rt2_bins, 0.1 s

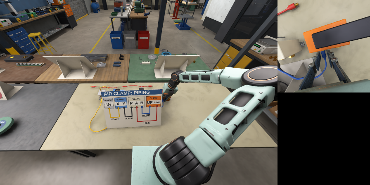R 498 -83 63, 5 14 -99, 1 -99 -14, 28. Base. Head 0 49. Camera -1 135 729, 66 0 -75, 0 -100 0

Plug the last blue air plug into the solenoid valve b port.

0 129 128 129 128 128 128 204 128 128 128 128 128
